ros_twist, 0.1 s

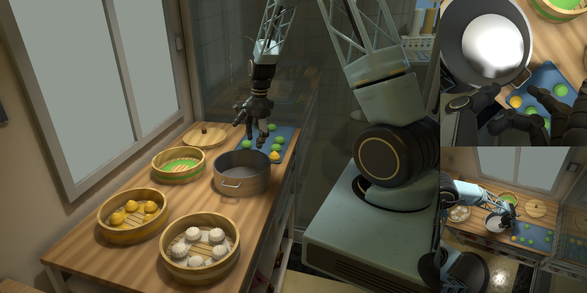R 566 -260 133, 10 7 -99, 83 -55 4, 53, tips 0 -38 176, 30 128 154, 0 38 178, -30 -25 119. Camera 11 672 654, 55 -70 -45, -81 -58 -8

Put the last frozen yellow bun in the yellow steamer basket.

twist: {linear: {x: -0.089, y: -0.207, z: -0.056}, angular: {x: 0.02, y: -0.01, z: 0.11}}
gripper: {position: 0.053}
thumb: {thumb_x: 0.000, thumb_y: 0.000, thumb_z: 0.000}
index: {index_x: 0.000, index_y: 0.000, index_z: 0.000}
middle: {middle_x: 0.000, middle_y: 0.000, middle_z: 0.000}
ring: {ring_x: 0.000, ring_y: 0.000, ring_z: 0.000}
